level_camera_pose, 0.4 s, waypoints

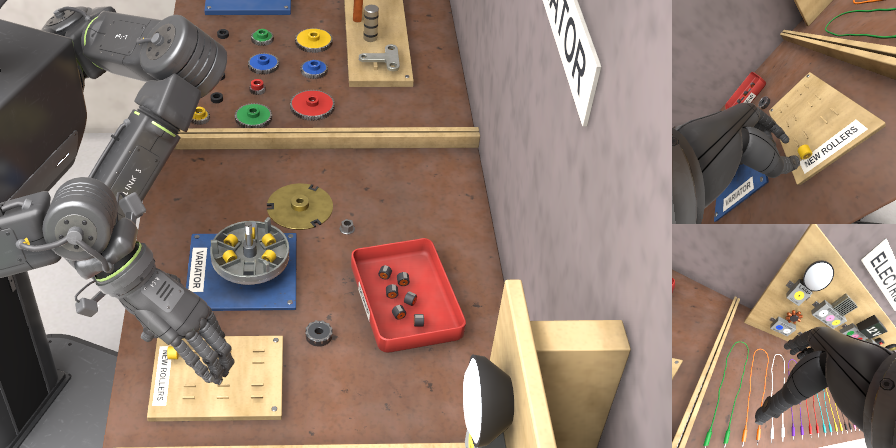R -156 893 712, 0 100 0, 92 0 -39, 81, tips 13 -10 103, 18 89 104, 3 90 105, -11 90 102, -24 88 86. L -235 1168 962, 0 100 0, -100 0 -2, 12, tips 13 -22 104, 13 -56 105, 5 -37 62, -8 -34 55, -18 -33 50. Base. Camera 1235, 1 70 71, 100 -1 0
R461723428500600500592500461081t500500500i500500500m500500500r500500500l500500500 L441792491500600500400500498012t500500500i500500500m500500500r500500500l500500500 B500500500

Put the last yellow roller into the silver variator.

L442801491500600500400500497012
